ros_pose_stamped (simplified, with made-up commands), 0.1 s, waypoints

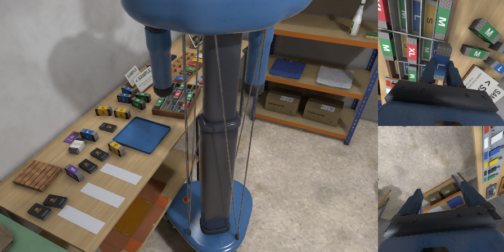R 396 -331 251, 30 -11 -95, 78 60 18, 94. L 460 217 136, 0 1 -100, 40 92 1, 30. Base. Camera -1069 241 1040, 77 -9 -63, -14 -99 -3
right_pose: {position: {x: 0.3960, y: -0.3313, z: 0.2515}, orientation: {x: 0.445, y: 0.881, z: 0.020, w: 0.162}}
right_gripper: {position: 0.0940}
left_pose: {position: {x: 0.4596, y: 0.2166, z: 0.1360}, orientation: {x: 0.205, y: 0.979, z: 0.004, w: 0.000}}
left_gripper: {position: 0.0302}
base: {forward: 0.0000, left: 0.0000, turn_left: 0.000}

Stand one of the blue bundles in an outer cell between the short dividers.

right_pose: {position: {x: 0.3959, y: -0.3312, z: 0.2515}, orientation: {x: 0.445, y: 0.881, z: 0.020, w: 0.162}}
left_pose: {position: {x: 0.4626, y: 0.2009, z: 0.1227}, orientation: {x: 0.208, y: 0.978, z: 0.002, w: 0.002}}
left_gripper: {position: 0.0204}
base: {forward: 0.0003, left: -0.0003, turn_left: 0.000}
